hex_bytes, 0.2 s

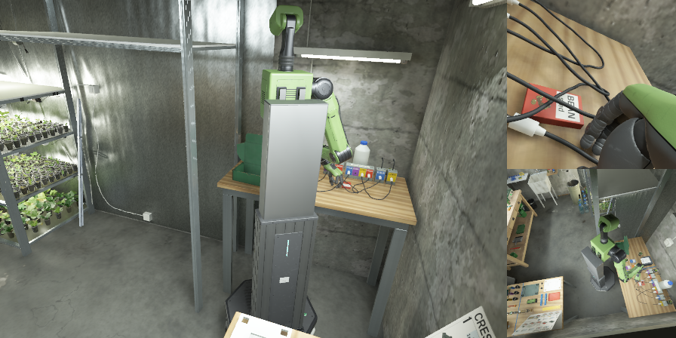R 513 793 1621, 8 100 3, 73 -4 -69, 20, tips 16 30 124, 24 65 126, 6 66 125, -10 40 66. Base. Camera 1688, 2 40 92, 100 -4 0

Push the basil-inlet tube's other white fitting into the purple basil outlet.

8058017FA800800800DA08008207FD8017DE8018007E8800800800800800800800
